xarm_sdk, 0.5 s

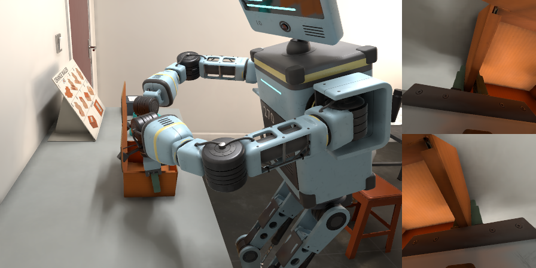R 486 -167 21, -16 0 -99, -1 -100 0, 10. L 487 55 36, -17 -1 -99, -1 -100 1, 17. Base. Camera 545 923 594, -19 -90 -39, -98 17 8
right.set_servo_cartesian([486.1, -166.7, 21.1, 179.9, 9.1, -0.4])
right.set_gripper_position(74)
left.set_servo_cartesian([486.8, 54.6, 36.0, 179.3, 9.9, -0.5])
left.set_gripper_position(134)
base.move(0.0, 0.0, 0.0)

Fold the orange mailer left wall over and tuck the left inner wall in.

right.set_servo_cartesian([484.9, -166.8, 17.1, 179.8, 10.2, -0.4])
right.set_gripper_position(66)
left.set_servo_cartesian([486.9, 55.8, 20.6, 180.3, 10.5, -0.4])
left.set_gripper_position(67)
base.move(0.0, 0.1, 0.0)
